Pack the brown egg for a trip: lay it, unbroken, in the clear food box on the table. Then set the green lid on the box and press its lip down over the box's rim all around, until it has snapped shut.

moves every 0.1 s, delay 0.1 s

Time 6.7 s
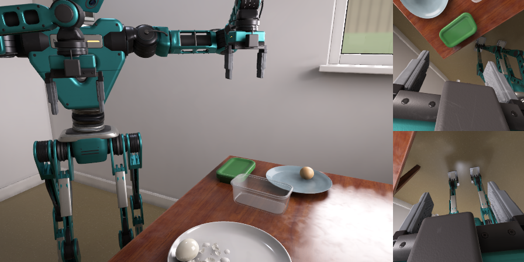C517 R425539425500600500405500470094e352492418 L532524476500600500405500470094e524497544

hold
L505505500500502500500
L512513499500506499497
L520522498500511498500
L527530498501514497500
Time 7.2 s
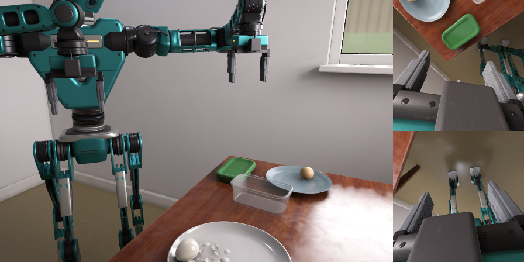C517 R425539426500600500405500470094e352492418 L537529476501600500402501479091e523495546

L532535498501516497497
L533536497500517497500
L533536497500517496497
L534536497500517496500
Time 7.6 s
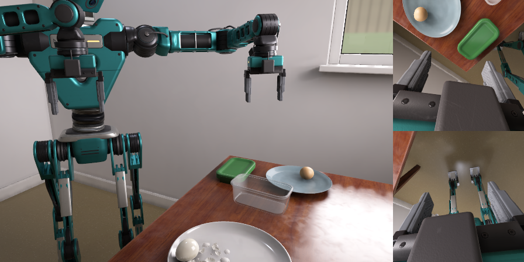C517 R425539426500600500405500470094e352492418 L552545475506600500400506504085e524498544

L534537497500517496497
L533537497500517496500
L533537497501518496497
L533536496501518496500
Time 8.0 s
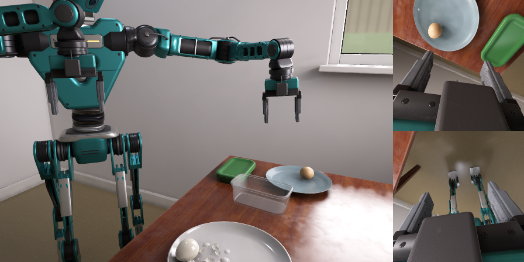C517 R425538426500600500405500470094e352492418 L567561474511599499405511530079e524509539

L533537496500517496497
L532538496500518496500
L528539496500515497497
L522539496500509498500
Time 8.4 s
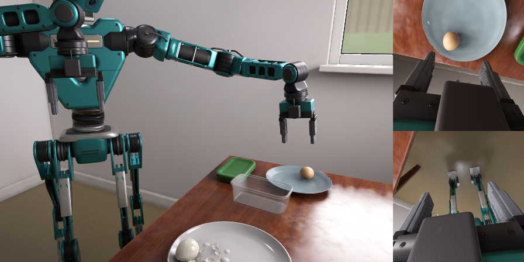C517 R425539425500600500405500470094e352492418 L581581473515599496417515555073e522519529

L515533496500505498497
L509524497
L504514498500500499497
L501506499
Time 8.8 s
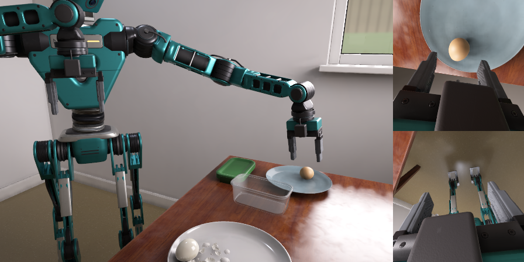C517 R425539425500600500405500470094e352492418 L585590472516599496419515557067e520524521

L500501499500500500497
hold
L500499499499500500497
L500505499
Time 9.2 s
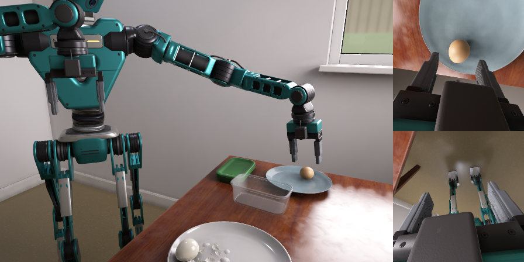C517 R425539425500600500405500470094e352492418 L585590472516599495419516557061e520524521

L501514498500499500497
L502520497
L502521497500500500497
L502519497
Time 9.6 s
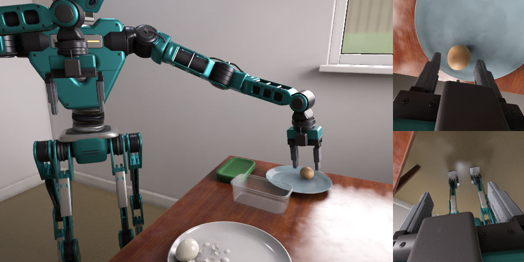C517 R425539425500600500405500470094e352492418 L585598471516599495419516557055e519527515

L502516498500500500497
L501510499
hold
hold
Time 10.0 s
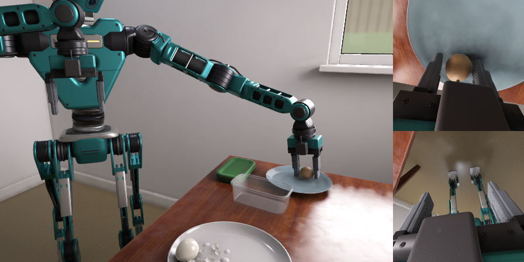C517 R425539425500600500405500470094e352492418 L586602470515599495419515557052e517528510

L501499500500500499497
L501500500500500500496
L500500501500500500497
hold
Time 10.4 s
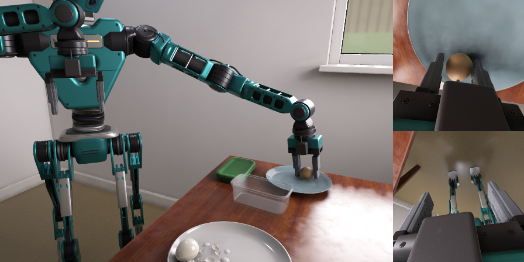C517 R425539425500600500405500470094e352492418 L586602470516599495419516557046e517528510

L500500500500500500497
hold
L500500500500500500497
hold
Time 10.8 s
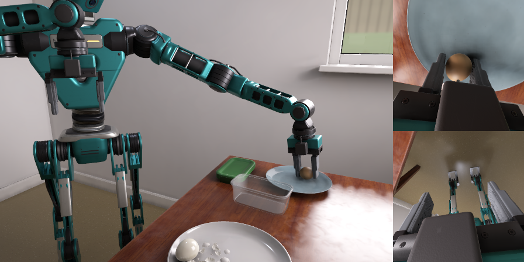C517 R425539425500600500405500470094e352492418 L586602470516599495419516557041e517528511

L500500500500500500497
L500500500
hold
L500500500500500500496
L500500500500500500508
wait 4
L500489500
L499477500
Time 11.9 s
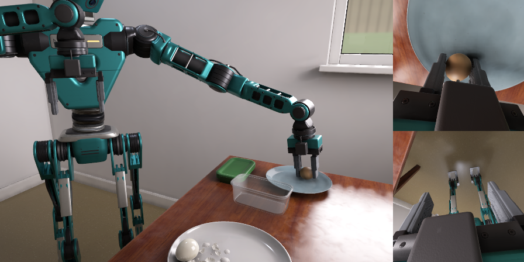C517 R425539425500600500405500470094e352492418 L586600470516599495419516557041e518527512

L496467497
L490462492
L479469483501499502500
L469482476501499504500
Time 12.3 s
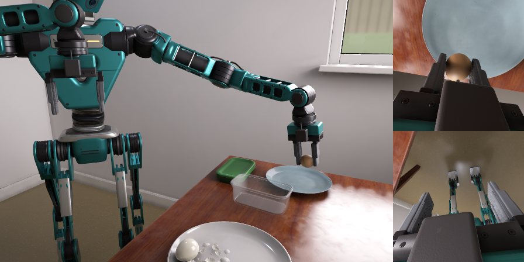C517 R425538426500600500405500470094e352492418 L581586466515599496419515556041e520524520

L464493471501499505500
L462499470501499505500
L462502469501499504500
L462502470501499504500e495505485
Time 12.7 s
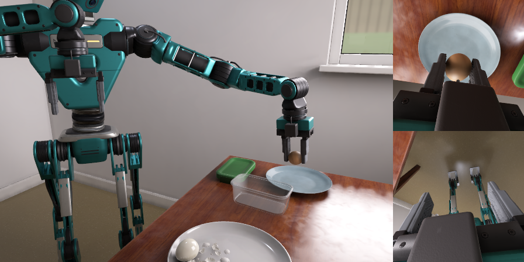C517 R425539426500600500405500470094e352492418 L565584453509600498417509555041e518527516

L462502470501499504500
L462501470501499504500
L464502471501500504500
L467502473501500503500
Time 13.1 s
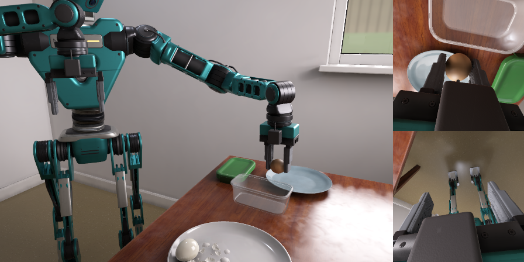C517 R425539425500600500405500470094e352492418 L548585440503600499416503554041e515530507

L474501479500499503500
L483500487
L492500494500500501500
hold
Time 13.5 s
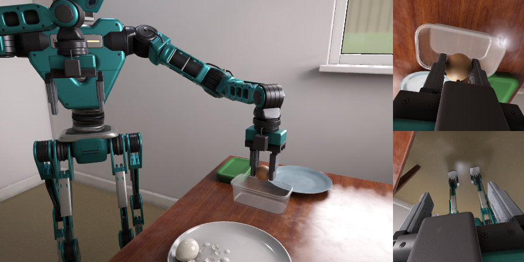C517 R425539426500600500405500470094e352492418 L540586434500600500416500554041e513531502

hold
hold
hold
L500510500
L500521500
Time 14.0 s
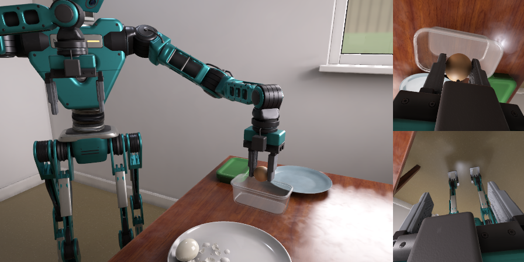C517 R425539426500600500405500470094e352492418 L540587434500600500416500554041e512532502

L500529500
L499529500
L499524500
L500517500
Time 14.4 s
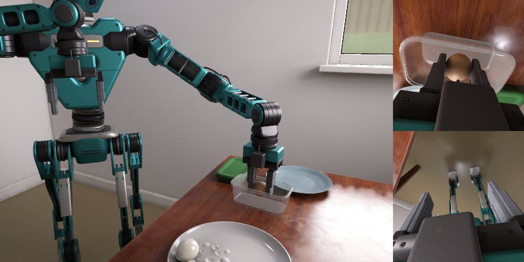C517 R425539425500600500405500470094e352492418 L540599434500600500416500554041e509535500

L501511500
L500507500500500500510
L499503500
hold
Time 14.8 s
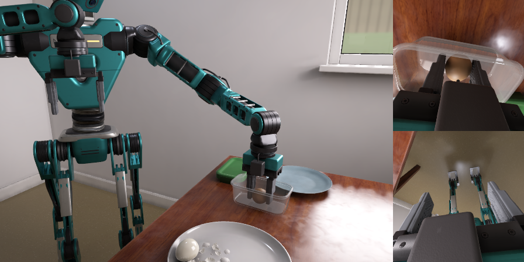C517 R425539425500600500405500470094e352492418 L540603434500600500416500554051e508536499

hold
hold
hold
L500488500
L500475501
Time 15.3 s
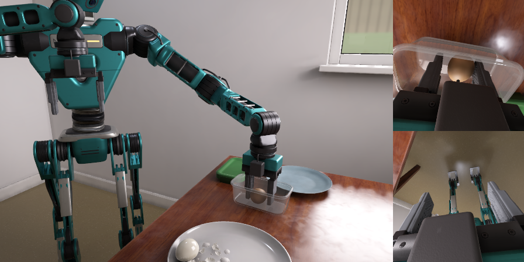C517 R425539425500600500405500470094e352492418 L540599434500600500416500554051e509536500

L501463504
L501459512500499500497
L500471528500498500496
L500489545501497500500
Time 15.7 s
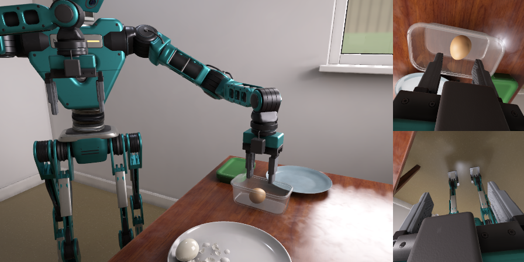C517 R425539425500600500405500470094e352492418 L540585443501600500415501552047e515532509

L500499553500497501497
L500502554500497501500e513481557
L500503553500497501497e512471554
L499505552500497501500
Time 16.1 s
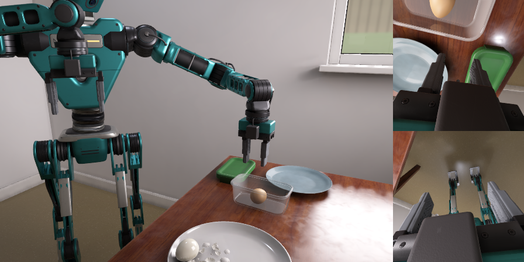C517 R425539426500600500405500470094e352492418 L540586466500600499412501548041e520524534

L499514544501498500497
L500524534501499500500
L500527520500499501497
L500522508
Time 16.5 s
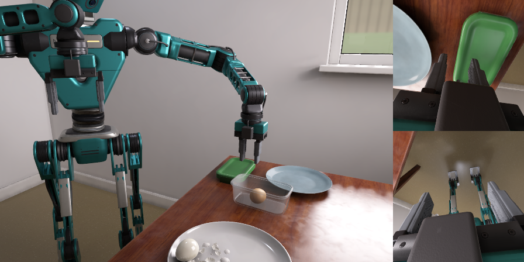C517 R425538425500600500405500470094e352492418 L539596478500600500411500546035e522514545

L500513501500500500497
hold
L500500500501500500497
hold
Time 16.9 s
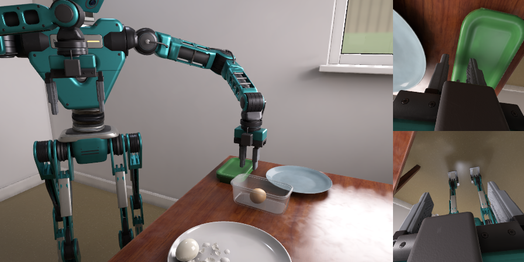C517 R425539426500600500405500470094e352492418 L539598478500600500411500546029e521516545

hold
hold
L500502500
L500504500
L500505500
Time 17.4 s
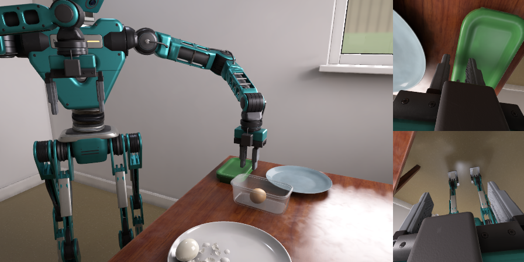C517 R425539425500600500405500470094e352492418 L539599478500600500411500546029e521517544

L500505500
L500505500
L500505500
L500505500
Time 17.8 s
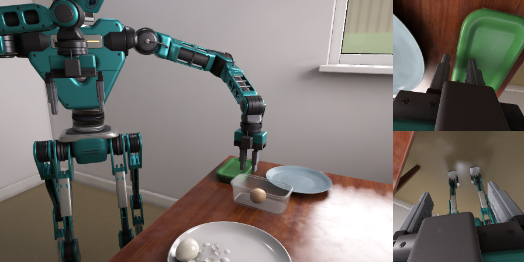C517 R425538426500600500405500470094e352492418 L540601478500600500411500546029e520519544

L500500500
hold
hold
hold
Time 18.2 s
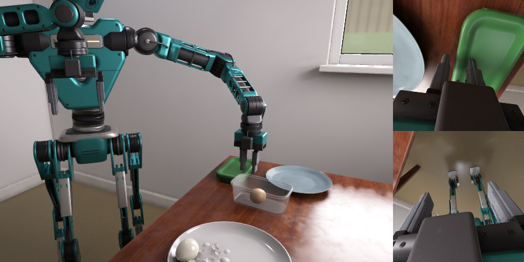C517 R425539425500600500405500470094e352492418 L540601478500600500411500546029e520519544

hold
hold
L500500500500500500494
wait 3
L500500500499500500494
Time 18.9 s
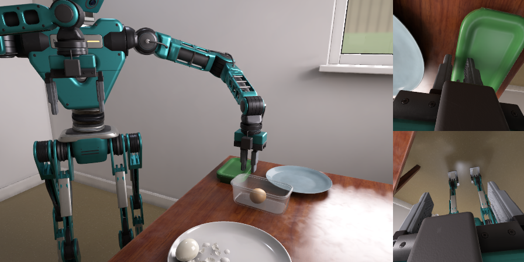C517 R425539425500600500405500470094e352492418 L540601478500600500411500546023e520519544

hold
L500500500500500500494
hold
L500500500500500500496
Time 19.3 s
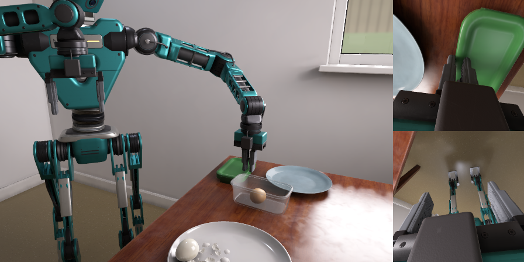C517 R425539425500600500405500470094e352492418 L539600478500600500411500546012e521519544

hold
hold
hold
L500487500
L500474500
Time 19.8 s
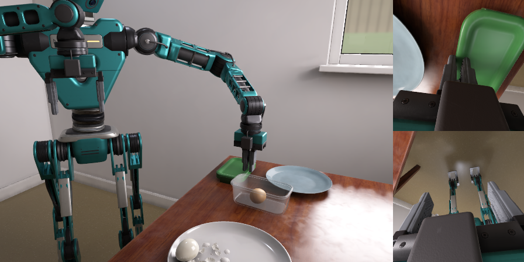C517 R425539425500600500405500470094e352492418 L539600478500600500411500546011e521517545

L501461495
L501457490500498500500
L502468487500488500500
L502484487500479500500
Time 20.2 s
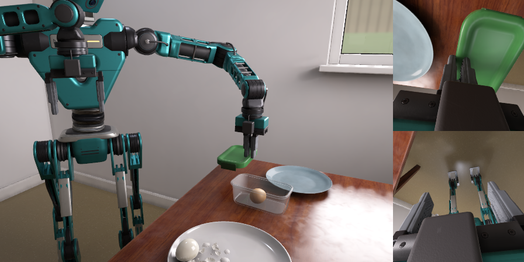C517 R425539425500600500405500470094e352492418 L540582475500600500408500539011e523509544

L503493485499474500500
L503496483498473499500
L504498481498473499500
L504499480499473500500
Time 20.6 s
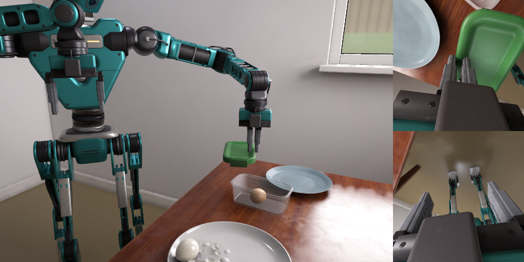C517 R425538426500600500405500470094e352492418 L541580467501600498400501500011e522518540

L504500479499473500500
L503501479499473499500
L504500479498473499500
L504500479498473499500
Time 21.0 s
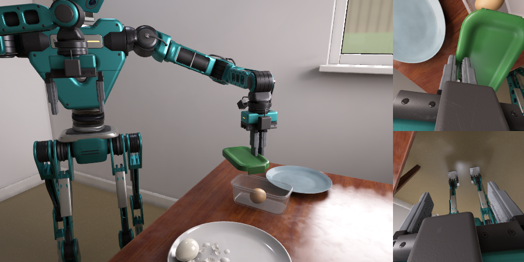C517 R425539425500600500405500470094e352492418 L543580459503600497407501464011e520527530

L504500479498474500500
L503500479499474500500
L503501481499474499500
L503502484499476499500
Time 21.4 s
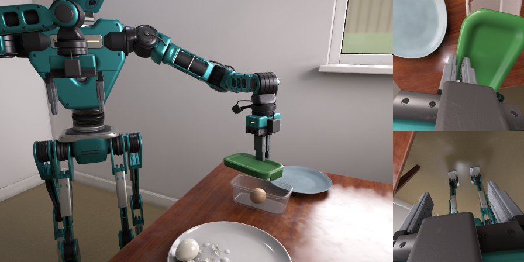C517 R425539425500600500405500470094e352492418 L545580450504600497429501430011e517531520

L503505488499483500500
L501507491499491500500
L500505495
hold
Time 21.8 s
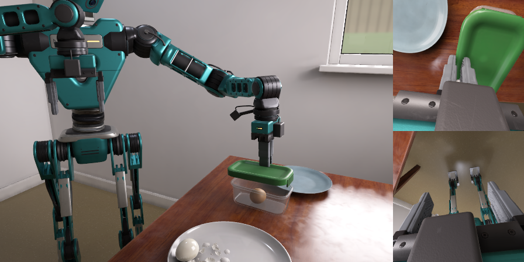C517 R425539425500600500405500470094e352492418 L545583445506600496446500416011e515533515

hold
L501505500
L502510500
L502508500
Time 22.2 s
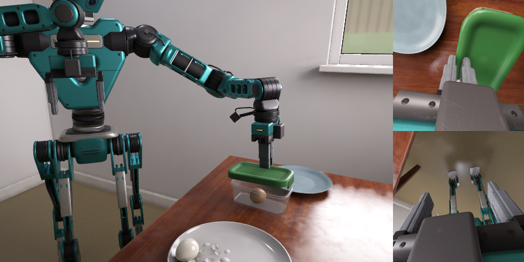C517 R425539425500600500405500470094e352492418 L546585445506600496446500416011e515534515

L502503499500499500500
L504500497
L505500496
hold
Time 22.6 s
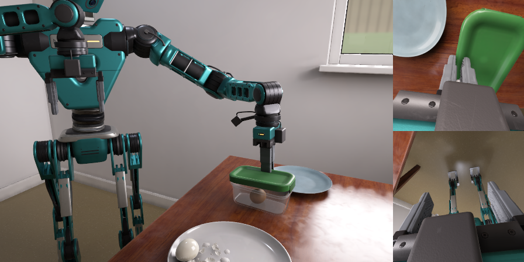C517 R425539425500600500405500470094e352492418 L548586444506600497446500416011e515534513

L502500499500500501500
L501503500500500504500
L500506500500500507500
L500507501497501507500
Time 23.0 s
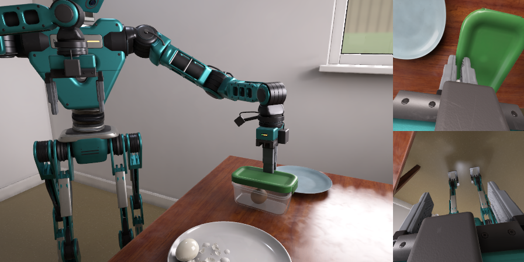C517 R425539425500600500405500470094e352492418 L548587444500600497446497416011e514534511

L500506500494500505500
L500504500
L499501498498500501500
L497500496
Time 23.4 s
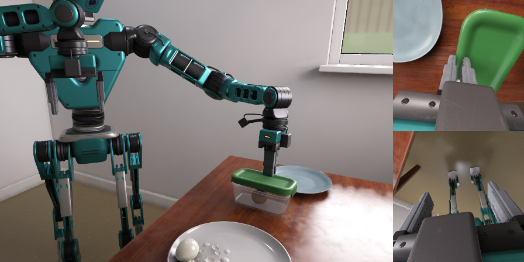C517 R425538426500600500405500470094e352492418 L548589444495599491447490416011e514535513

L496500495
L498500496501500500500
L499500498502500499500
L500500500505500496500
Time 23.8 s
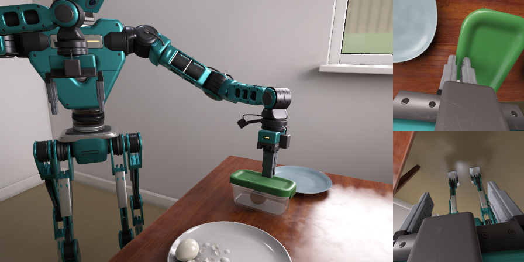C517 R425539425500600500405500470094e352492418 L547589442495600492447491416011e514535511

L500499500508500495500
L500501499506500496500
L500503500
L500503501500500500500
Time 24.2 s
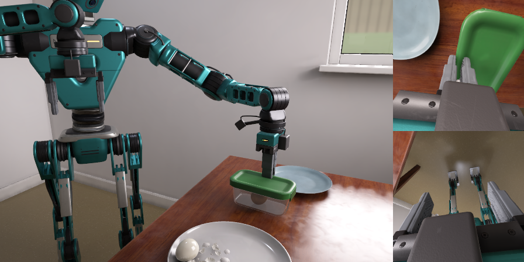C517 R425539425500600500405500470094e352492418 L547589442501600500446500416011e513534508

hold
hold
hold
hold
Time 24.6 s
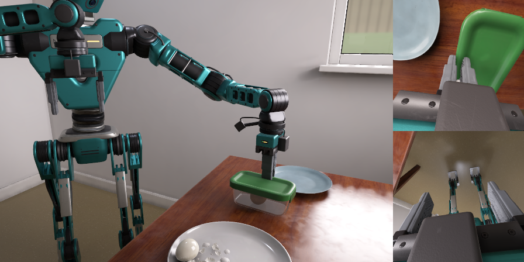C517 R425539425500600500405500470094e352492418 L547590442501600500446500416011e513534508

L500500500500500500511
hold
hold
hold
L499496498500500500540
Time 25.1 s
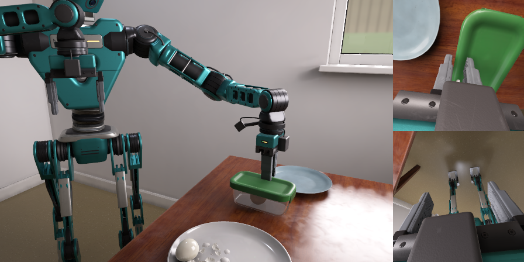C517 R425539425500600500405500470094e352492418 L547590442501600500446500416022e513534508

L497489495500500500540
L493488490500500500540
L488494483500500500535
L487501481
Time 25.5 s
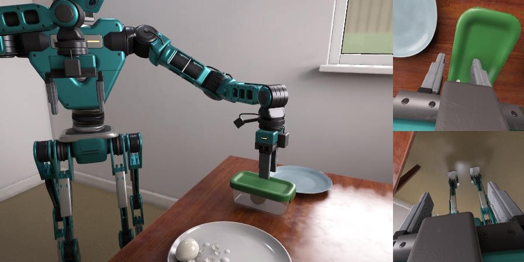C517 R425538426500600500405500470094e352492418 L544586438501600500446500416058e512534504

L489506484
L493509490
L497510496
L500509499
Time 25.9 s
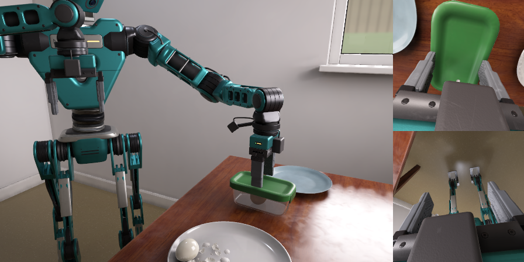C517 R425539425500600500405500470094e352492418 L540589433501600500446500416075e510535500

L500510501
L500512501501500501500
hold
hold
